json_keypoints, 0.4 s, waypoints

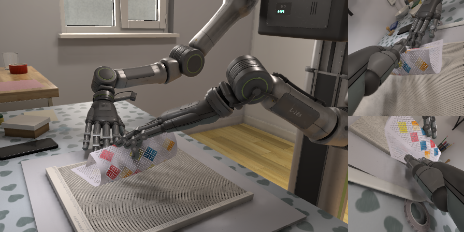R 742 -48 722, 13 21 -97, 17 96 23, 35, tips 66 124 89, 32 170 115, 5 182 121, -21 172 116, -47 143 105. L 657 202 803, 13 -9 -99, -80 58 -16, 11, tips 67 -123 89, 32 -167 120, 5 -137 147, -21 -172 116, -47 -146 101. Camera 929 765 1106, -42 -86 -30, -90 43 3
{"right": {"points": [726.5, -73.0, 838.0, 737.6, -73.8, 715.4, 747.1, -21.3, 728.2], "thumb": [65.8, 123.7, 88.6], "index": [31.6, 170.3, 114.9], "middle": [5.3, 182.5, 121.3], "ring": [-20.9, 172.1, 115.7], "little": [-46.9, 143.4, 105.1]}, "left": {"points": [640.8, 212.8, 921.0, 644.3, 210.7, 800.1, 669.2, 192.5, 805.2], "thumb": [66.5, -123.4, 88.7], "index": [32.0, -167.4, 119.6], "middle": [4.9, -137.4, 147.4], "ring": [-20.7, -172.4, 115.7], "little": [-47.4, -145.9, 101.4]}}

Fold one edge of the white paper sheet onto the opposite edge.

{"right": {"points": [727.1, -71.3, 834.2, 738.2, -68.4, 713.1, 745.3, -29.6, 721.3], "thumb": [65.9, 123.6, 88.7], "index": [31.6, 170.3, 114.8], "middle": [6.1, 173.7, 130.3], "ring": [-20.8, 172.5, 115.6], "little": [-47.3, 146.2, 101.2]}, "left": {"points": [644.5, 212.7, 926.3, 646.0, 210.1, 805.3, 671.2, 191.8, 810.1], "thumb": [66.0, -123.7, 88.3], "index": [32.2, -170.3, 114.9], "middle": [5.1, -137.5, 147.4], "ring": [-21.4, -172.5, 116.1]}}
